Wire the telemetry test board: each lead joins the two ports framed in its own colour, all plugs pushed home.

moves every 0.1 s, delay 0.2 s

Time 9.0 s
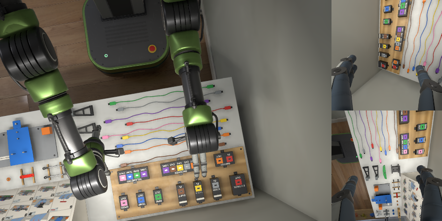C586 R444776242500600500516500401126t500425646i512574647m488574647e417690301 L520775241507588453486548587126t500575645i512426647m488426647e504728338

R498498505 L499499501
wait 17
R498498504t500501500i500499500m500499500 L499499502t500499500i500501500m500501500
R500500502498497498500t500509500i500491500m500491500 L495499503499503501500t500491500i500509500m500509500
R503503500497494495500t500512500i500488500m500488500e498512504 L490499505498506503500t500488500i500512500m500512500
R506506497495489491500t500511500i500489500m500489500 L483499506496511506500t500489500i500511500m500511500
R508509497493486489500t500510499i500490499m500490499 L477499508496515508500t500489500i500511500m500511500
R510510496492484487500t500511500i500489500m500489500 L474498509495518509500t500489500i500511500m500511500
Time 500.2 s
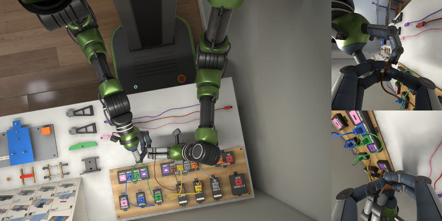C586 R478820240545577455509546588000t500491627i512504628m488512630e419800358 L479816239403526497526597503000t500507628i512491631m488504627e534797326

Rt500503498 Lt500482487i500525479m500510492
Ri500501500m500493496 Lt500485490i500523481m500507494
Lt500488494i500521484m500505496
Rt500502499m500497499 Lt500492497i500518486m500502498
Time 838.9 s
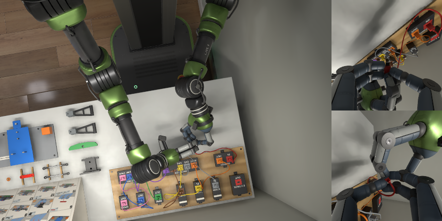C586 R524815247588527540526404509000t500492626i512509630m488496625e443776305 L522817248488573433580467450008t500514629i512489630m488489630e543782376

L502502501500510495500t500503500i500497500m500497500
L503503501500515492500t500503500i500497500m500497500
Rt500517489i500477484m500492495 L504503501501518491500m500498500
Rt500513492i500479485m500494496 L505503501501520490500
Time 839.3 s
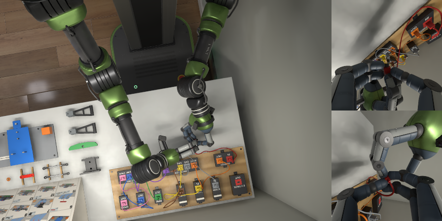C586 R524815247588527540526404509000t500494626i512510631m488496625e444776305 L522818248486573434575465444012t500516629i512487630m488487630e543782377

Rt500510495i500481487m500497498 L505503501501520490500i500498500m500497500
Rt500507498i500484489m500499500 L505502501500518491500
Rt500506498 L504501501499513493500
hold
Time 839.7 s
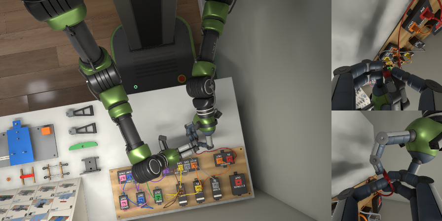C586 R524815247588527540526404509000t500493627i512509632m488497626e444776305 L524819249479577439556458429016t500518629i512485630m488485631e541781380

Rt500508496i500484489m500497498 L501499501499503498500
L500499501
hold
Lt500496501i500504501m500505500
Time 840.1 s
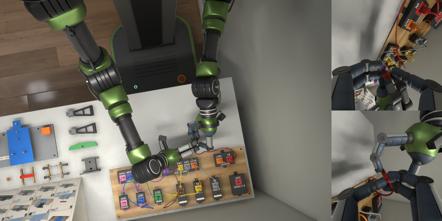C586 R524815247588527540526404509000t500493628i512509632m488498627e444776305 L525819249478577440548455424017t500518629i512484630m488483631e540781381

hold
Lt500495500i500505500m500505500
Ri500483488 Lt500499500i500501500m500501500
Lt500495496i500503497m500504497
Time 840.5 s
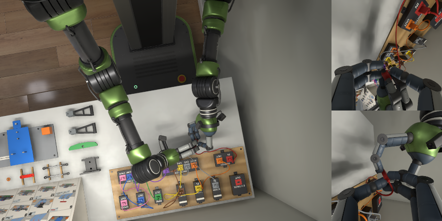C586 R524815247588527540526404509000t500493628i512509632m488498627e444776305 L525819249478577440547455424012t500515630i512486631m488486631e540781381

Lt500489492i500508495m500509494
Lt500484488i500512493m500514492
Lt500490493i500508496m500511494
Rt500510495i500481485m500494496 Lt500494497i500503500m500511495
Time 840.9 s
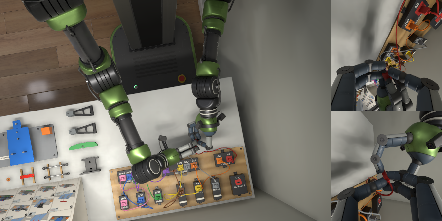C586 R524815247588527540526404509000t500493628i512509632m488498627e444776305 L525819249478577440547455424003t500510626i512492628m488487630e540781381

Rt500513493i500479484m500493495 Lt500494497i500499502m500513494
Rt500515490i500478481m500491493 Lt500494497
Rt500512493i500479483m500493495 Lt500494498m500512495
Rt500508496i500482485m500496497 Lt500495498i500498501m500511495
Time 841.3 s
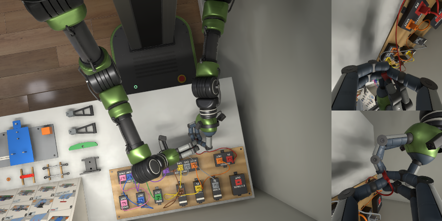C586 R524815247588527540526404509000t500493628i512509632m488498627e444776305 L525819248478577440547455424000t500508626i512496627m488487630e540781381

Rt500507497i500482486m500497498 Lt500496499i500498502m500509496
Lt500497499i500497502m500508496
Rt500505498i500486490m500498498 Lt500498499i500497502m500507496
Rt500502499i500495497m500499499 Lt500499500i500497502m500507497
Rt500499500i500501500m500501500 Lm500506497
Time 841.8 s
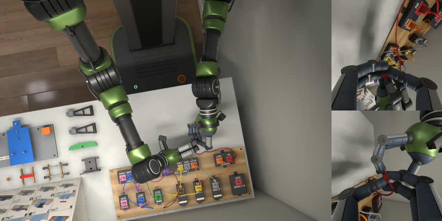C586 R524815247588527540526404509000t500493628i512509632m488497627e444776305 L525819249478577440547455424001t500509628i512495628m488487631e540781381

Rt500498500i500502500m500502500 Lt500499500
Rt500496500i500504500m500503500 Lm500507496
Rt500496500i500504500m500504500 Lt500499500i500499500
Rt500494501i500506499m500513502 Lm500506497
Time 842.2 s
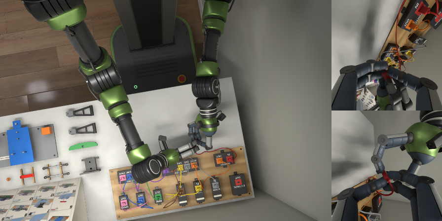C586 R524815247588527540526404509000t500492628i512511632m488499628e444776305 L525819249478577440547455424003t500510628i512493629m488487631e540781381

Ri500503499m500513502 Lt500499499
Ri500501499 Lt500499499i500499500m500505498
Ri500499499m500506501 Lm500504498
Rm500503501
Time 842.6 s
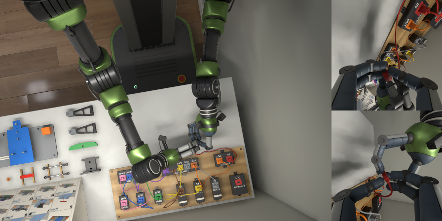C586 R524815247588527540526404509009t500486629i512515631m488508629e444776305 L525819249478577440548455424004t500511629i512492629m488487631e540781381

Lt500498499m500505498
Rm500501501 Li500501500
Lt500497499
hold
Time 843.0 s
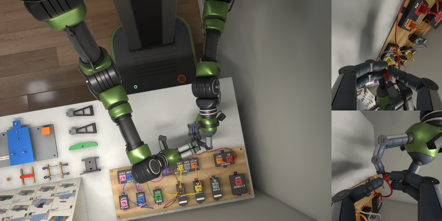C586 R524815247588527540526404509012t500485629i512515631m488514630e444776305 L525819249478577440548455424005t500511629i512491630m488488631e540781381

hold
R499500501503505499500
R498500501505510497500 Lt500498499
R497501502508515496500
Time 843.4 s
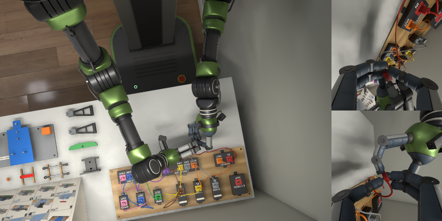C586 R524815247588527540526404509012t500485629i512515631m488514631e444776305 L525819249478577440548455424004t500511629i512492630m488488631e540781381

R496501502508517495500
R497501501506513496500 Li500499500
R498500501 Lm500504498
R499499500501503499500
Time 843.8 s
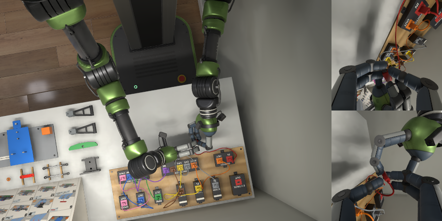C586 R524816247593521529523403498012t500485629i512515631m488514631e441779309 L525819249478577440548455424004t500511629i512492630m488488631e540781381

R500500501t500504500i500496500m500496500
Ri500495500m500495500
Rt500505500i500495500m500495500
Rt500505500i500495500m500495500
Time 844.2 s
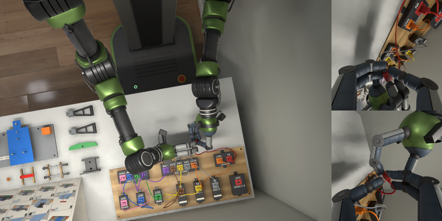C586 R523816247596519523521402494012t500485629i512514631m488514631e439779312 L525819249478577440548455424005t500511629i512491630m488488631e540781381

Rt500505500i500495500m500495500 Li500501500
Rt500499500i500500499m500495500
Rt500504497i500496497m500497498
Rt500516488i500486491m500489492
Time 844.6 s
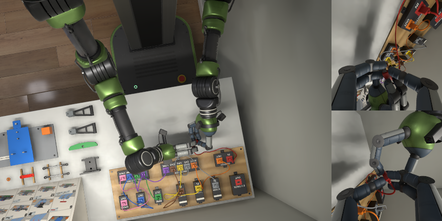C586 R523816247596519523521402494001t500491630i512510631m488508631e439780312 L525819249478577440548455424005t500511629i512491630m488488631e540781381

Rt500523480i500480487m500484487
Rt500518486i500482490m500488492
Rm500492495
Rt500517486i500479486m500492495 Lm500505498
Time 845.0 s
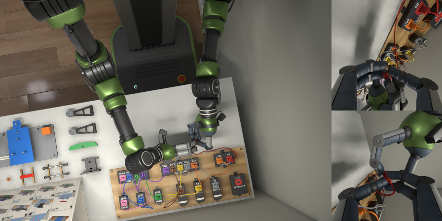C586 R523816247596519523521402494000t500494627i512510631m488501627e439780312 L525819249478577440547455424004t500511629i512492630m488488631e540781381

Rt500518485m500491494 Lt500497498
Ri500478485 Lt500496498
Rt500520483i500476483m500489493 Lt500495497i500501499
Rt500520482i500475482m500489492 Lt500494497i500502499m500506497
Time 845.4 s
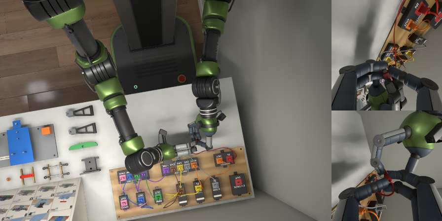C586 R523816247596519523521402494000t500495626i512511632m488499626e439780312 L525819249478577440547455424004t500511629i512492630m488488631e540781381

Lt500494496i500503498m500507497
Rt500520482
Li500501499
Lt500494497
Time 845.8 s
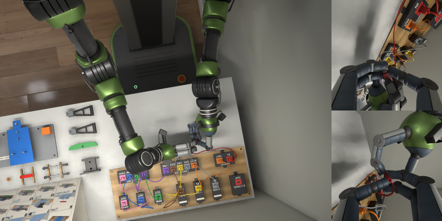C586 R523816247596519523521402494000t500496626i512511633m488498625e439780312 L525819249478577440547455424003t500511629i512494629m488488630e540781381

hold
hold
hold
hold
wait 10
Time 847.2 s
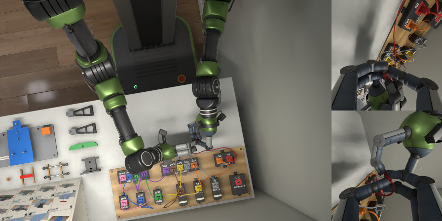C586 R523816247596519523521402494000t500496625i512512633m488498625e439780312 L525819249478577440548455424003t500511629i512494628m488488630e540781381

Li500500501
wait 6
Lt500495497m500506498
Lt500496498m500505499
Lt500498499m500502499
L499500501t500501500i500499500m500499500
Lt500502500i500498500m500498500
Lt500503500i500496500m500497500
Lt500504500i500495500m500496500
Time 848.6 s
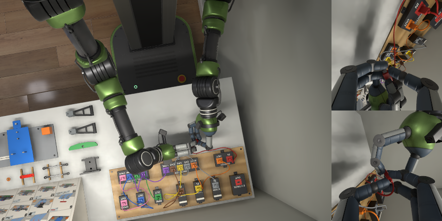C586 R523816247596519523521402494000t500496625i512512633m488497625e439780312 L525819249478577440548455424004t500512629i512493629m488488630e540781381

Lt500507500i500491501m500495500
Lt500507500i500492501
Lt500504500
Lt500501500
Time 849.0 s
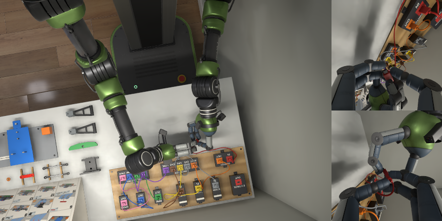C586 R523816247596519523521402494000t500497625i512512633m488497625e439780312 L524819249478577440548455424013t500516629i512488629m488484631e540781381

L500499501501500500500i500498500
L502498504501499501500
R500499500 L504495508502497502500
R502497498498499501500 L508491516504493505500
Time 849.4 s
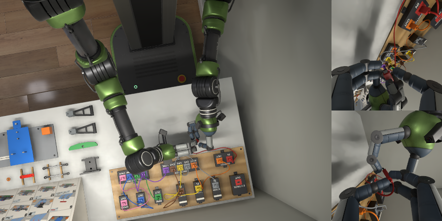C586 R523816247596519523521402494000t500497625i512512633m488497625e439780312 L524819249478577440548455424021t500520629i512482630m488481631e540781381

R506493495496497502500 L512484522506489507500t500497500i500503500m500503500
R514487489491494503500 L511474520509487510500t500498499i500502499m500502499
R521481483487491505500 L506466512512489512500t500491495i500507497m500508497
R527476477483488506500 L498458502514491515500t500499500i500501500m500501500
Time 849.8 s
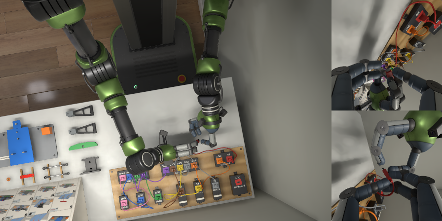C586 R524815246595520523521402496000t500497625i512512633m488497625e440779311 L527817253478578442554461426021t500520629i512482630m488482631e540780384

R529474475482487507500 L493453494516494516500t500492496i500506498m500506497
R530472474481487507500 L490450491516496517500t500502503i500499502m500499502
R530472474481487507500 L489449490517496518500t500498500i500502500m500503500
R530472475480487507500 L489449491517496518500t500504503i500498502m500498502
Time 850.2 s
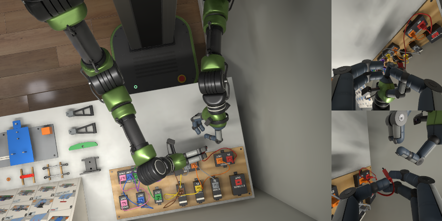C586 R532808239590530531527405515000t500497625i512512633m488497625e447775302 L528804255471582451568481429011t500514627i512486629m488486629e538782379

R529472475481487507500 L489450492516496517500m500498501
R530472476481487507500 L490456493514497515500i500498501
R530472475481487507500 L492465495511498512500t500501501
R530472476480487507500 L495478497508499507500
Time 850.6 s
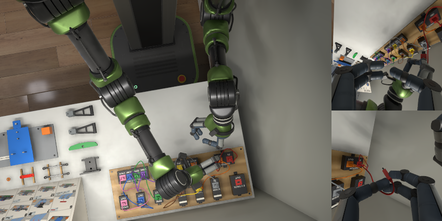C586 R542800231582544536529413540000t500497625i512512633m488497625e457766291 L524787252456582464572509432012t500515629i512486630m488487630e537784358

R530472476480487507500
R529471476481487507500 L499496501
R529471476481487507500
R529471476481487507500
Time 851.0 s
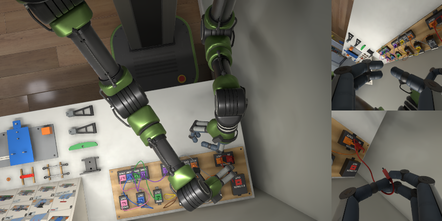C586 R552791222572559536528427563000t500497625i512512633m488497625e467755283 L522778250448581472572524435014t500516629i512485631m488485631e537783345

R529473477481488507500
R525476480483489506500
R520481484486492505500
R511488491491495503500
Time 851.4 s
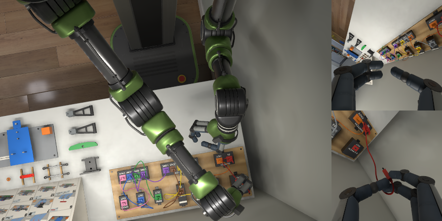C586 R563782213561572533521445581000t500497625i512512633m488497625e478741277 L522778250448581472572524435014t500516629i512485631m488485631e537783344

R504493496
R500497500
hold
hold
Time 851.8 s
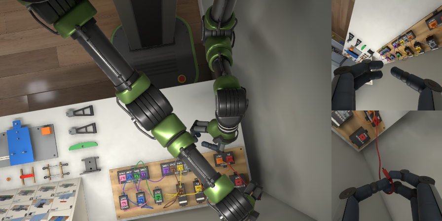C586 R568778209556578528517457588000t500497625i512512633m488497625e483732275 L522778250448581472572524435014t500516629i512485631m488485631e537783344

hold
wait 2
R497499502 L498499501
hold
hold
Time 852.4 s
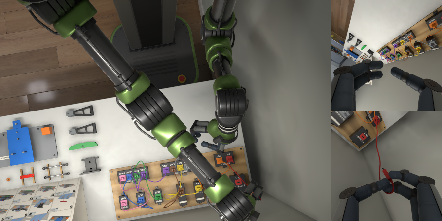C586 R568778209556578528517457589000t500497625i512512633m488497625e483732275 L522778250448581472572524435014t500516629i512485631m488485631e537783344

L498500501
hold
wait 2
R499499501 L499500501
R499503501e501501498 L499503501e500504499
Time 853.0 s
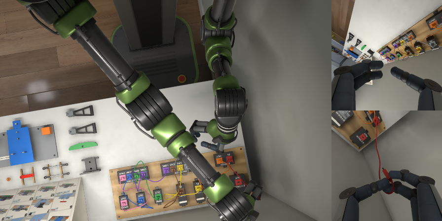C586 R568778209556578528517457589000t500497625i512512633m488497625e483732275 L522778250448581472572524435014t500516629i512485631m488485631e537783344

R499509501e501507498 L499509501e500510499
R498516502e500515498 L499516501e500517499
R498522502e500520499 L499522501e500522500
R498527501e500522499 L499528501e500525502
R499530501e500523498 L499530501e500526503
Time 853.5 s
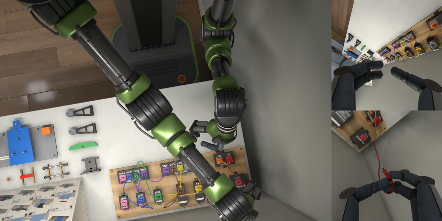C586 R568781209556578528517457589000t500497625i512512633m488497625e483735275 L522781250448581472572524435014t500516629i512485631m488485631e537786345

R499528501e500523498 L498529501e500526502
R499526502e500523499 L498526501e500526500
R499523502e500523499 L499524501e500526498
R498524501e500523498 L499524501e500526498
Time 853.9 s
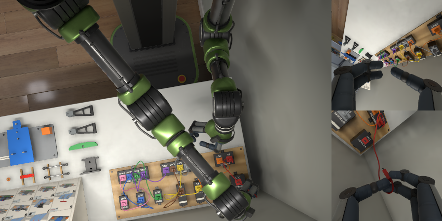C586 R568790209556578528517457588000t500497625i512512633m488497625e483743275 L522791250448581472572524435014t500516629i512485631m488485631e537794346

R498523501e500523498 L499524500e500526498
R498525501e500523498 L499525500e500526499
R499524501e500523498 L499525501e500526499
R499525501e500524499 L499525501e500526500
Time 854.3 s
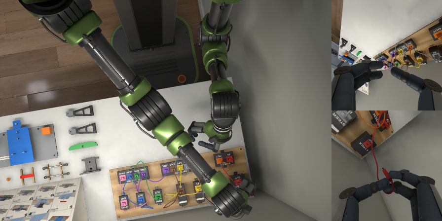C586 R568799209556578528517457589000t500497625i512512633m488497625e483752275 L522799250448581472572524435014t500516629i512485631m488485631e537803346

R499524501e501523498 L499524501e500526499
R499525501e500523499 L499525501e500526499
R499525502e500524499 L499525501e500526499
R498524501e500524499 L499524501e500526499
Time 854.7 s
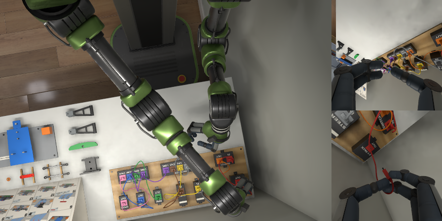C586 R568808209556578528517457589000t500497625i512512633m488497625e483761275 L522808250448581472572524435014t500516629i512485631m488485631e537811346

R498523501e500523499 L499524501e500526498
R498523501e500523498 L499524501e500526499
R499524501e501523499 L499525501e500526499
R499525502e501524499 L499526501e500526499
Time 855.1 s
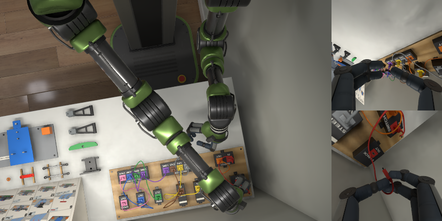C586 R568816209556578528517457589000t500497625i512512633m488497625e483769275 L522817250448581472572524435014t500516629i512485631m488485631e537820345

R499525502e501524499 L499525501e500526499
R499523501e500523499 L499523501e500526498
R499518501e501522498 L499518500e500525494
R499512501e501516498 L499512500e500519494
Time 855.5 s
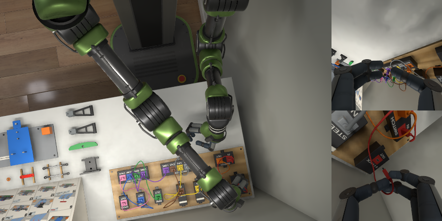C586 R568825209556578528517457589000t500497625i512512633m488497625e483778275 L522826250448581472572524435014t500516629i512485631m488485631e537829346

L499506500
hold
hold
hold
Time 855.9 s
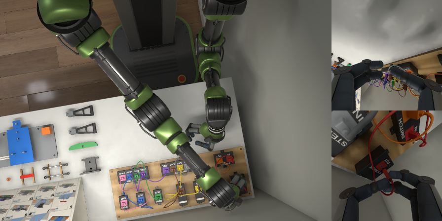C586 R568830209556578528517457588000t500497625i512512633m488497625e483785275 L522831250448581472572524435014t500516629i512485631m488485631e537836344

hold
hold
L499500501
hold
hold
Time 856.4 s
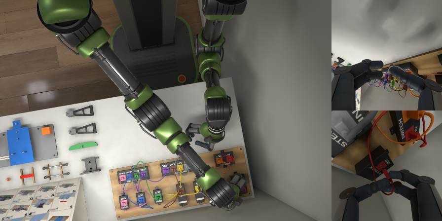C586 R568831209556578528517457589000t500497625i512512633m488497625e483785275 L522831250448581472572524435014t500516629i512485631m488485631e537836344

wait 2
R497501501500495497500
R496503501501491495500
R496505500501490494500
R498504500501492495500
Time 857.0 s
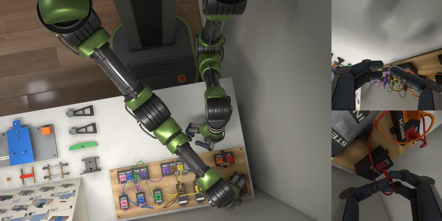C586 R568831209556577529514456589000t500497625i512512633m488497625e483785275 L522831250448581472572524435014t500516629i512485631m488485631e537836344

R501504501
R503504502
R503503502
hold
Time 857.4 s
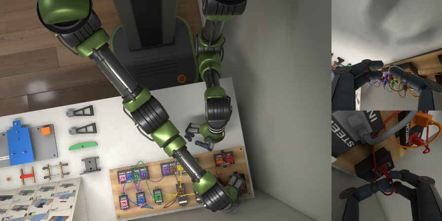C586 R567832209557574535504455589000t500497625i512512633m488497625e482784273 L521831250448581472572524435014t500516629i512485631m488485631e537836344

R500502501
hold
hold
hold
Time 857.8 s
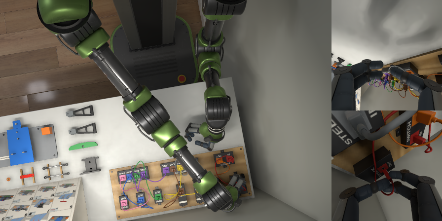C586 R568833209557574535504455589000t500497625i512512633m488497625e482782272 L521831250448581472572524435014t500516629i512485631m488485631e537836344

R498503502500499500500
R498506502500498500500
R499509502500496500500
R500513503500495500500
R500516503t500518485m500490494
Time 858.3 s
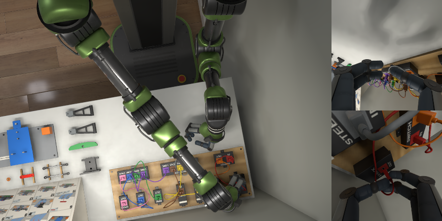C586 R568833209557574536503455589000t500497624i512512633m488497625e482782272 L521831250448581472572524435014t500516629i512485631m488485631e537836344

R500517504
R500515504500499501500t500516488
hold
hold
